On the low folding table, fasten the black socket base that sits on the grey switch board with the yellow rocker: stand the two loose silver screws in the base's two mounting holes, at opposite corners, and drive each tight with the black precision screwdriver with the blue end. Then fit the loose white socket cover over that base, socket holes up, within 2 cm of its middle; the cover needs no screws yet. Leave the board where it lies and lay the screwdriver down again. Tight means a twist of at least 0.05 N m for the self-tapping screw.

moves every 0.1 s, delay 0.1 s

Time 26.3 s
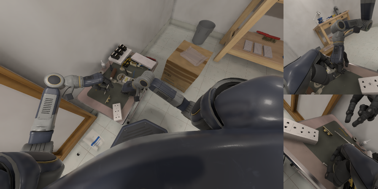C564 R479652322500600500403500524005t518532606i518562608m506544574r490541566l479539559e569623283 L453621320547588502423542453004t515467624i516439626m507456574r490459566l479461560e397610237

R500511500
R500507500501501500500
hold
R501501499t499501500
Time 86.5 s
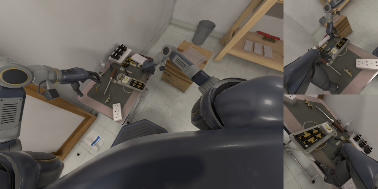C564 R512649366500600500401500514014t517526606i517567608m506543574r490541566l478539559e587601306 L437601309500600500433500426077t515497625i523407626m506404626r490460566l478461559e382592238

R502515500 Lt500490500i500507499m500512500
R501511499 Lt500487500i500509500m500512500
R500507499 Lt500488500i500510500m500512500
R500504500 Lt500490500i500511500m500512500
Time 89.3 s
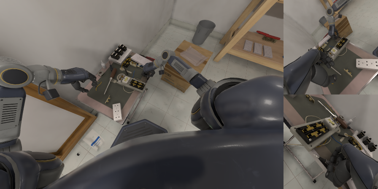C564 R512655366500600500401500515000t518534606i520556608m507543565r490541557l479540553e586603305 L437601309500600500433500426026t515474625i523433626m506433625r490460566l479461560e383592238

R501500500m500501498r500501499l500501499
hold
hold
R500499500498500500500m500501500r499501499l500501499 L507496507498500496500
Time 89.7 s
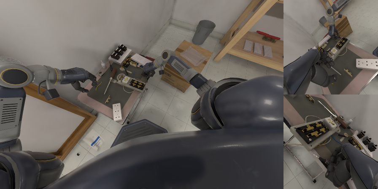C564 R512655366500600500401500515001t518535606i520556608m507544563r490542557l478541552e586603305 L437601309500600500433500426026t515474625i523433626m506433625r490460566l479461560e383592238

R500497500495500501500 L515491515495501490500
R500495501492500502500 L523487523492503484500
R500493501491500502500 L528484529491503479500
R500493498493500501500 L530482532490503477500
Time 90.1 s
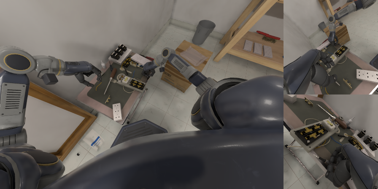C564 R512653366498599489401500515001t518535606i520556608m507545563r490543556l478542551e584601308 L447595318523597489431508428026t515474625i523433626m506433625r490460566l479461560e385591251

R499495494495500500500 L530484530490503478500e514499534
R499496492 L528489525492503481500e514501527
R499494491 L524496519494502484500
R500489492 L518506509497501490500
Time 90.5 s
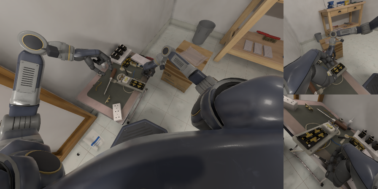C564 R512651362498599485401500515001t518535606i520556608m507545563r490543556l478542551e584601308 L460590329549584474432518429026t515474625i523433626m506433625r490460566l479461560e391592263

R499482494500499501500e506494501 L513515499
R495474492503496502500e507493501 L509516495
R490468488508492504500e507495498 L505512496
R484461483512488506500e507497497 L503506497
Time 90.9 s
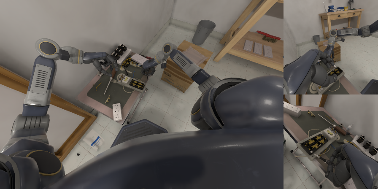C564 R509641359496599490400496508001t518535606i520556608m507545563r490543556l478542551e587599307 L464596329551582474432520429026t515474625i523433626m506433625r490460566l479461560e394597262

R480458480515484508500e505499497
R477464476518480510500e503503495
R477473472520478511500
R476483467523476512500
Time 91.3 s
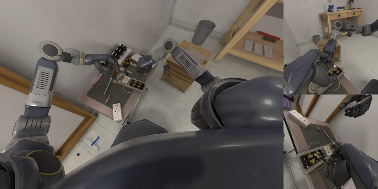C564 R499625350481597514404484477001t518535606i520556608m507545563r490543556l478542551e589600304 L465597328551582474432520429026t515474625i523433626m506433625r490460566l479461560e394597261

R474491464525474513500
R473496462526473514500
R473496463526472514500e493518480
R474496464525472513500e493514485
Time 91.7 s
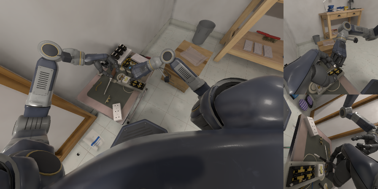C564 R486621335452580536426484435001t518535606i520556608m507545563r490543556l478542551e587609295 L465597328551582474432520429026t515474625i523433626m506433625r490460566l479461560e394597262

R476497467524474512500e492512488
R480497473520479511500e493510492
R485497480515484508500
R492499489508491504500
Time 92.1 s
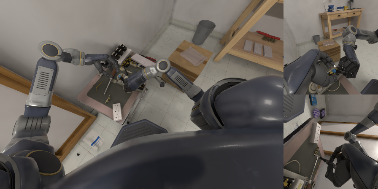C564 R476619323428559538453499412001t518535606i520556608m507545563r490543556l478542551e584613291 L465597328551582474432520429026t515474625i523433626m506433625r490460566l479461560e394597262

hold
hold
hold
L499502497501499498500
L499506494502497497500
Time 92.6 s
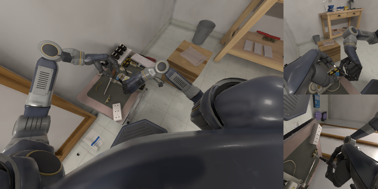C564 R476619322427557537455500411001t518535606i520556608m507545563r490543556l478542551e583614291 L465597328551582474432520429026t515474625i523433626m506433625r490460566l479461560e394598261

R500499499 L500509492502497497500
L503512492503497497500
L507514494502498498500
L509514495
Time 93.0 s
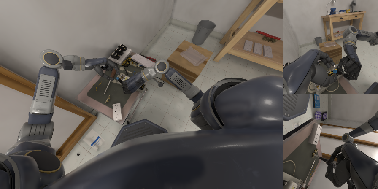C564 R476619322427557537455500411001t518535606i520556608m507545563r490543556l478542551e584614291 L466601326556580480437526427026t515474625i523433626m506433625r490460566l479461560e397605254

L508511496
L507508497
hold
Rt502508496 L501501499
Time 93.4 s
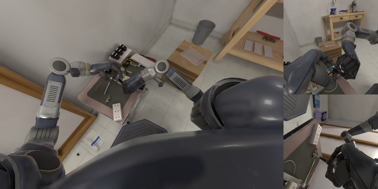C564 R476619322427557537455500411001t518535606i520556608m507545563r490543556l478542551e583614291 L469606324557580480437526427026t515474625i523433626m506433625r490460566l479461560e399608252

hold
hold
Lt500494500i500505500m500505500
Li500506500
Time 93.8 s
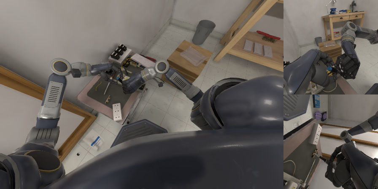C564 R476619322427557537455500411001t519535606i520556608m507545563r490543556l478542551e583614291 L469606324557580480437526427026t515474625i523433626m506433626r490460566l479461560e399608252

Lt500494500i500506500m500506500
Lt500495500i500507500m500506500
Lt500495500i500506500m500506500
Lt500495500i500507500m500506500
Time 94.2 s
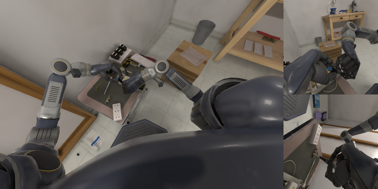C564 R476619322427557537455500411001t519535606i520556608m507545563r490543556l478542551e583614291 L469606324557580480437526427010t515466625i524441626m506440626r490460566l479461560e399608252

Lt500499499i500504499m500502499
Lt500493497i499504498m500504497r500500499
Lt501486495i499505497m499506496r500500497l500500497
Lt501484495i499506497l501500497
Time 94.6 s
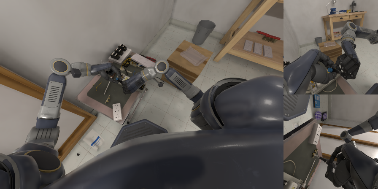C564 R476619322427557537455500411001t518535606i520556608m507545563r490543556l478542551e583614291 L469606324557580480437526427007t515465624i524444626m506442625r490460566l479461559e399608252

Lt501488496i499505498m500505498r500500497
Lm500506498r500500497l501499498
Lt502490497l501499498
Rt502508497i501491494 Lr500500497l500500498
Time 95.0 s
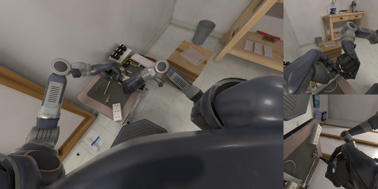C564 R476619322427558537455500411001t518535606i520556608m507545563r490543556l478542551e583614291 L469606324557580480437526427006t515464624i524444625m506441626r490460561l479460555e399608252

Lm500507497l500500498
Rt501506498i500493496 Lr500499497l500500498
Rt501502499i500498499
Rt500500499i500501500 Lr500499498l500499498
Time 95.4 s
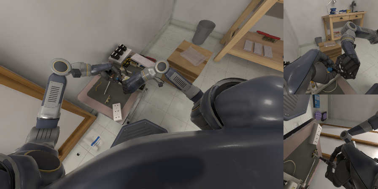C564 R476619322427558537455500411001t518534606i520556608m507545563r490543556l478542551e583614291 L469606324557580480437526427006t516464624i524444625m506442625r490459558l479460553e399608252

Rt500498500i500502500
Rt500496500i500503500
Rt500495500i500504500 Lr500499499l500499499
Rt499493501i498509500m500499505r500500503l501498503
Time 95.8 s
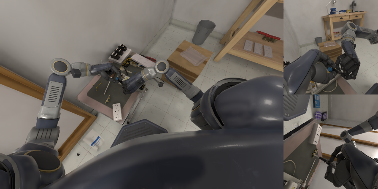C564 R476619322427557537455500411007t519530606i520560609m507545563r490543556l478542551e584614291 L469606324557580480437526427006t516464624i524444625m506442625r490459557l478459551e399608252

Rt499497500i498507499m500500506r500499504l501497504
Rm500500506r500498507l500499503 Lt500489497r499499499
Rm500500505r500499504l500500502
Rm500499505r500501503l500500502
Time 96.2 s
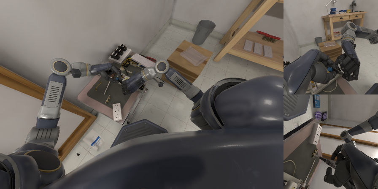C564 R476619322427557537455500411014t518527606i518567608m507545570r490541562l478540555e583614291 L469606324557580480437526427006t516464624i524444625m506442625r490458556l478458551e399608252

Rr500500502
Rr500500502l500500502
hold
Rr500500502l501500502
R501499499r500499501
R504497498r500499501
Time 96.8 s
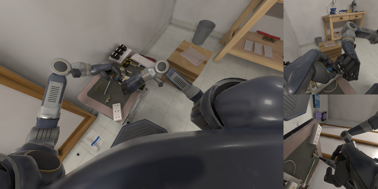C564 R476619322427557537455500411013t518527606i518567608m507544574r490541565l478540558e584614291 L469606324557580480437526427006t516464624i524444625m506442625r490458556l478458551e399608252

R508494496500501500500l500499501 L500499500
R513492496500503500500 L501497501501500503500
R518492497500508500500 L503496504502499508500e492488509
R524497506500520500500 L509495510505496519500e487474522
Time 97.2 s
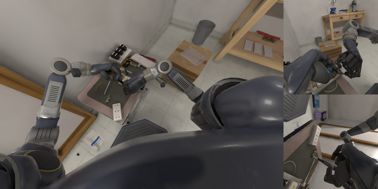C564 R480617321428557540452500413013t518527606i518567608m507544574r490540566l478539559e587614285 L469606325554582481436525427006t516464624i524444625m506442625r490458556l478458551e398605254

R529502516500532500500l501500500 L515494516508493530500e486459539
R532505522499539499500e509504446 L519492519509490535500t500488496r500499500
R532506524499541499500e518491460 L518493519509487534500t500487495i498506498
R530505522500538500500e518488473 L513496515506481523500t500485495i498507498m500507497
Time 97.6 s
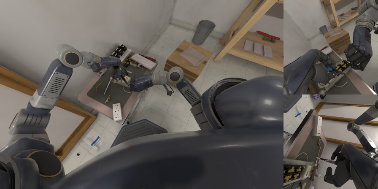C564 R494618330457558569415500447013t518527606i518567608m507544574r490540566l479539559e591615263 L474604333514599494439504421006t516464624i524444625m506442625r490457556l478458551e395585275

R527505520500535500500e510492484 L507500509503475511500t500485494m500508496
R525505520500533500500e504496493 L504502506501471505500
R524504521500533500500e495503500 L503503505500468502500
R523505523500534500500e481514503 L504504505500465501500
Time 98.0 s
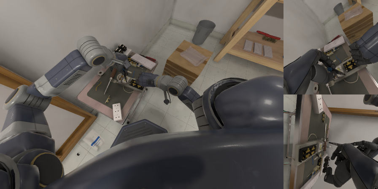C564 R507621340497559581400500497013t518527606i518567608m507544574r490540566l479539559e593614259 L476604338498600499473499404005t516463624i524444626m507442625r490457556l478458551e403578285

R516510527500533499500e466524509 L503505505500462500500
R506516530500530499500e455527515 L503505505500459500500
R490522532500525499500e445527517 L504505505500458500500
R478526530500520500500e435525509 L504505504500458501500e538490520
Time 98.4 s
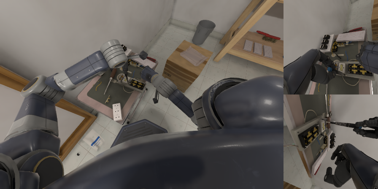C564 R514626352534559574409499542013t518527606i518567608m507544574r490540566l479539559e575624264 L478607340499600498532498405005t516463624i524444626m507442625r490457556l478458551e417578295

R477527523500514500500 L503505504500459501500e533479519
R482524517500510499500 L503505504500462500500e527467517
R489520510500506499500 L503505504500466500500e524462514
R494517503 L502506504500469500500e523467510
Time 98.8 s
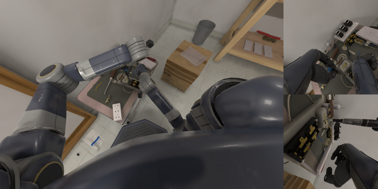C564 R506636362548559565420499560013t518527606i518567608m507544574r490540566l479539559e548630257 L479609342499600497580499439005t516463624i524444626m507442625r490457556l478458551e430565302

R499511501 L502507502501478500500e516482505
Re497499498 L501507500500490500500e508492502
Re494500496 L500505500t500488496i499506498m499507497e502497501
Re497500498 Lt500490497i499505498m499506497e500499500
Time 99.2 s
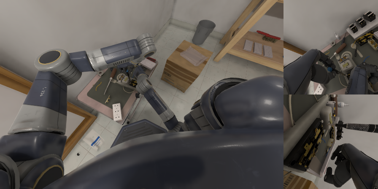C564 R505640362548559565420500560013t518527606i518567608m507544574r490540566l479539559e548630257 L480613343500600497593499463005t516463624i524444626m507442625r490457556l478458551e434560303

Re499500500 L500500499
Re499500500
Re499500500
Re499500500
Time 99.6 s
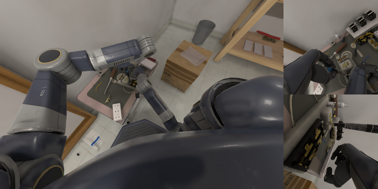C564 R505640362548559565420500560013t518527606i518567608m507544574r490540566l479539559e548630257 L480613343500600497593499462006t516464624i524445625m506442625r490457556l478458551e434559303

hold
L500500499
L500501499501500501500e500496500
L500502500e503494501
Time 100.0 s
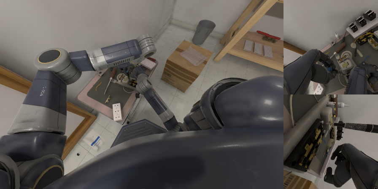C564 R505640362548559565420500560013t518527606i518567608m507544574r490540566l479539559e548630257 L480613343500600497593499462006t516464624i524445625m506442625r490457556l478458551e435559304

L500503500501500501500e503494501
Le502494501
hold
hold
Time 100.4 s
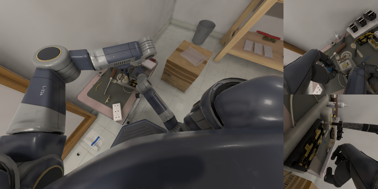C564 R505639362548559565420500560013t518527606i518567608m507544574r490540566l479539559e548630257 L480614343498600498593501462006t516464624i524445625m506442625r490457556l478458551e435556304

hold
hold
L500500499
L500501499e501496500
L500502499e501493501
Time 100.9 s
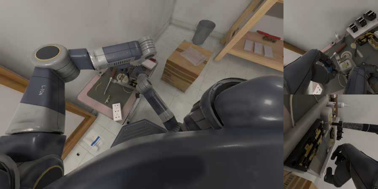C564 R505640362548559565420500560013t518527606i518567608m507544574r490540566l479539559e548630257 L480615343499600498593501462006t516464624i524445625m506442625r490457556l478458551e435556304

L499502500e501493500
L499502500e501495500
L500502499e501494500
Le501495500
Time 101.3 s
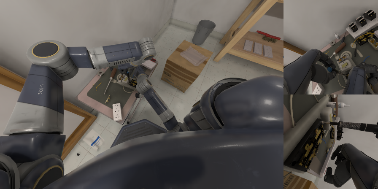C564 R505640362548559565420500560013t518527606i518567608m507544574r490540566l479539559e548630257 L480616344498600498593501462005t516464624i524445625m506442625r490457556l478458551e436553304

L500501499t500489496i499505498
Lt500487496i498506498m500506498e501496500
Lt500486495i498507497m500507497
Lt500485495m500508497
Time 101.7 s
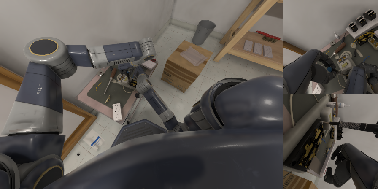C564 R505640362548559565420500560013t518527606i518567608m507544574r490540566l479539559e548630257 L480616344498600498593501462005t515463624i524445625m506442625r490457556l478458551e436551304

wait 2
L500502499
L500502499500504500500e501493500
L500502499500523500500e488484497
L500502499500543500500e470481492
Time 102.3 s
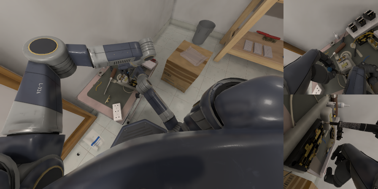C564 R505640362548559565420500560013t518527606i518567608m507544574r490540566l479539559e548630257 L480616344498600498590501456005t515463624i524445625m506442625r490457556l478458551e434547303

L500503497500552500500
L500503497500554500500
L500503497500555499500
L500503497499555499500e451498475
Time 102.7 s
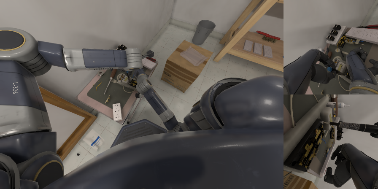C564 R505640362548559565420500560013t518527606i518567608m507544574r490540566l479539559e548630257 L480616344497600500534501406005t516463624i524444625m506442625r490457556l478458551e415543297

L500503497500551500500
L500503497500546500500e467499478
L499503497499541499500
L499503498500536499500t498486495
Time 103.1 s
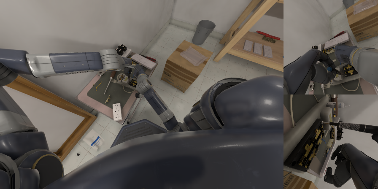C564 R505640362548559565420500560013t518527606i518567608m507544574r490540566l479539559e549630258 L480616343497600501462500407005t517463624i524444625m506442625r490457556l478458551e401542287

L499503499500532499500
L499503499500530500500
L499503499500531500500
L499502499500532500500e495547498
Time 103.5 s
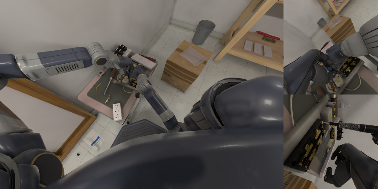C564 R505640362548559565420500560013t518527606i518567608m507544574r490540566l479539559e549630257 L480616343499600502424500435005t517463624i524444625m506443625r490457556l478458551e396549284

L499502499500532499500e501556500
L499502499500537499500e513556505
L499503499499545500500t497486495
L499503498499541500500
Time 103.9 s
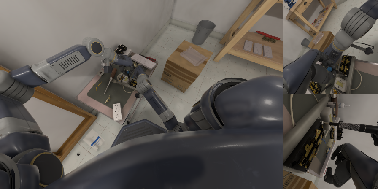C564 R505640362548559565420500560013t518527606i518567608m507544574r490540566l479539559e549630258 L480616343501600503401501483005t517463624i524444625m506443625r490457556l478458551e401569287

L500502498500522500500
L500502499500507500500
hold
hold
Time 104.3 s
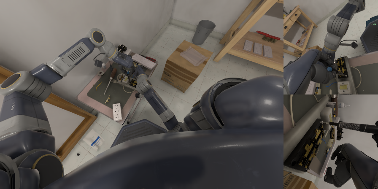C564 R505640362548559565420500560013t518527606i518567608m507544574r490540566l479539559e549630258 L480616343502600502401502512005t516463624i524444625m506443625r490457556l478458551e404570290

L499501499
L499499499500497501500
L500500499500479501500
L500500499500460500500
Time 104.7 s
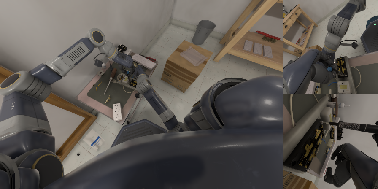C564 R505640362548559565420500560013t518527606i518567608m507544574r490540566l479539559e549630257 L479616343501600502400501499005t515463624i524444625m506442625r490457556l478458551e402570287

L500500499500456500500e477489483
L501500500500460500500
L501500499500462500500
L501500499500463499500i499505499m500510496e497489499
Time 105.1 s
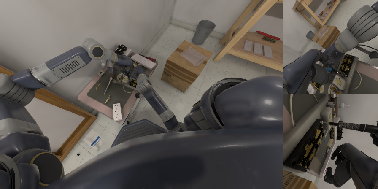C564 R505640362548559565420500560013t518527606i518567608m507544574r490540566l479539559e549630257 L479616343499600502420500440005t511464624i523446624m506441626r490457556l478458551e395563283

L501500499500464500500
L501500500500462500500t504485495m499510495
L501500501500458500500
L501500501500455500500e525501521
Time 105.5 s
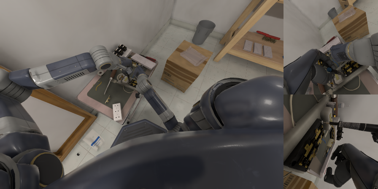C564 R505640362548559565420500560013t518527606i518567608m507544574r490540566l479539559e549630257 L480616343498600501474501403005t511464624i523447625m506441626r490457556l478458551e398562286

L500500500500452500500t506485495m499511495
L500500500500449501500e542502527
L500500500500448501500
L500500500500449501500e550506522
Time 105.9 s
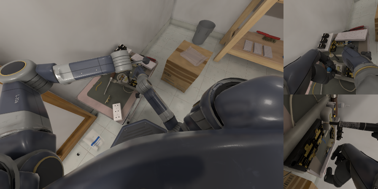C564 R505640362548559565420500560013t518527606i518567608m507544574r490540566l479539559e549630257 L479616343498600501539501408005t514464624i524446625m506442625r490457556l478458551e415563297

L500501499499449501500e549495519
L500500499499455501500e540482514
L500500499499474500500i498506497m500509496
Lt503488496i499504498m500508497
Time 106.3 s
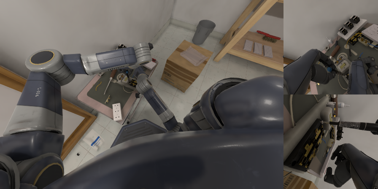C564 R505640362548559565420500560013t518527606i518567608m507544574r490540566l479539559e548630257 L479616343498600499584501446005t515464624i524445625m506442625r490457556l478458551e430559303

L500500498t502490497m500507497
Lt502489496
Lt501490497
L500501500e502494501
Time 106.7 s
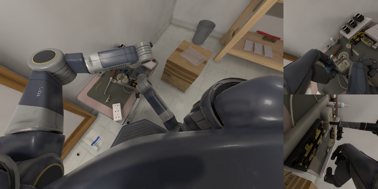C564 R505640362548559565420500560013t518527606i518567608m507544574r490540566l479539559e548630257 L479616343498600499585501447005t515464624i524445625m506442625r490457556l478458551e431559303

L500502500500507500500e498487500
L500502499500527500500t501488496e479484495
L500503498500545500500t501487496i498506498m500508497
L499503498500553500500t501485495i498507498
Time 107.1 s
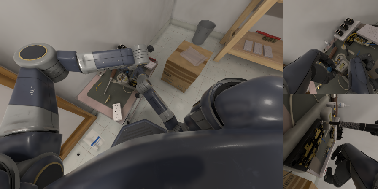C564 R505640362548559565420500560013t518527606i518567608m507544574r490540566l479539559e548630257 L479616344498600500560501420005t516463624i524445625m506443625r490457556l478458551e422554301

L500502498499555500500t500485495
L500502497499555500500t498486495i498508497e451498473
L500503497500553499500i498509496m500507496e456497472
L500503497500547499500
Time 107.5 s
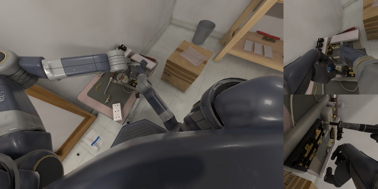C564 R505640362548559565420500560013t518527606i518567608m507544574r490540566l479539559e549630257 L480616343497600501483500401004t518463624i523444625m506443625r490457556l478458551e403552290

L500503497500541500500
L500502498500538500500
L499502499500536499500
L499502500500534499500t496486495i498508497m500507497
